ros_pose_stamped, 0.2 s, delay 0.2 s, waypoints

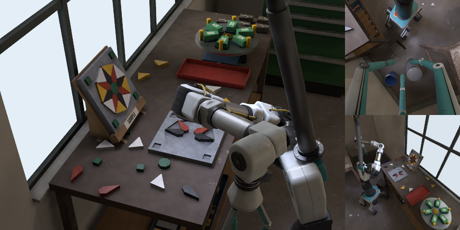R 344 247 1015, 0 0 -100, -14 99 0, 48, tips 0 -31 199, 27 15 199, -25 15 200. Base. Camera 565 953 1974, -6 -79 -61, -100 8 -1
pose: {position: {x: 0.3438, y: 0.2475, z: 1.0148}, orientation: {x: -0.068, y: 0.998, z: -0.001, w: 0.002}}
gripper: {position: 0.0481}
thumb: {thumb_x: 0.0000, thumb_y: -0.0312, thumb_z: 0.1993}
index: {index_x: 0.0267, index_y: 0.0152, index_z: 0.1995}
middle: {middle_x: -0.0254, middle_y: 0.0150, middle_z: 0.1996}
base: {forward: 0.0000, left: 0.0000, turn_left: 0.000}

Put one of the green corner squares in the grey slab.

pose: {position: {x: 0.3990, y: 0.1830, z: 0.9948}, orientation: {x: 0.010, y: 1.000, z: -0.001, w: 0.001}}
gripper: {position: 0.0464}
thumb: {thumb_x: 0.0000, thumb_y: -0.0298, thumb_z: 0.1994}
index: {index_x: 0.0255, index_y: 0.0146, index_z: 0.1996}
middle: {middle_x: -0.0250, middle_y: 0.0142, middle_z: 0.1994}
base: {forward: 0.0000, left: -0.0001, turn_left: 0.000}
